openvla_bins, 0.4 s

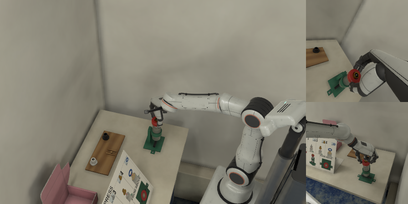R 23 93 1874, -3 71 71, -25 -69 68, 52, tips 22 29 176, 34 103 178, 9 102 178, -15 61 79, -31 59 72. Base. Camera 1593, 3 -71 -71

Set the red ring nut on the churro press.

128 128 128 128 132 131 109 128 122 129 128 134 128 128 133 128 128 128 128 128 128 128 128 128 128
